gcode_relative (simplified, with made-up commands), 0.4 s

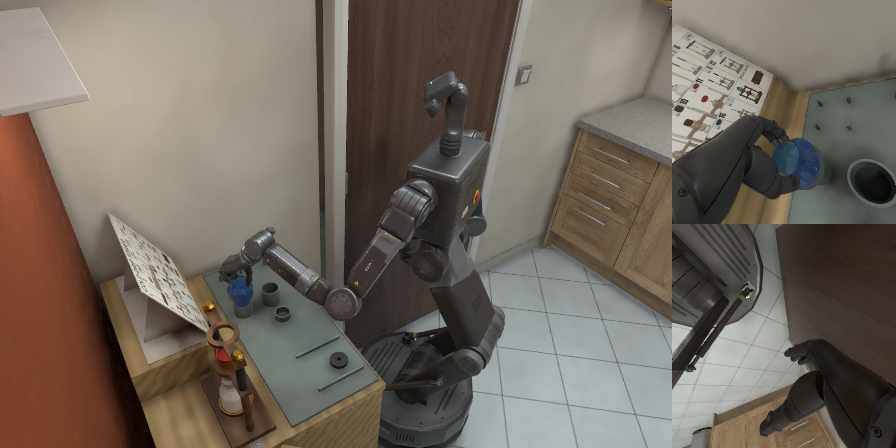R 92 -196 717, -81 -41 -42, 54 -26 -80, 96, tips 15 -12 123, 21 106 124, 4 106 125, -13 107 122, -28 104 102. L 480 460 934, 0 0 -100, -98 -19 0, 48, tips 15 -16 124, 24 -79 126, 6 -79 125, -10 -41 58, -21 -41 53. Base. Camera -422 1314 2055, 42 -68 -59, -85 -53 0

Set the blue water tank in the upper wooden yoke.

T2 G91 G1 X-1.5 Y2.0 Z51.2 A0.0 B0.0 C0.0 S33.6
T2 M100 (ring) 0.1 -0.6 -1.3
T2 M100 (little) -0.5 -0.9 -1.8
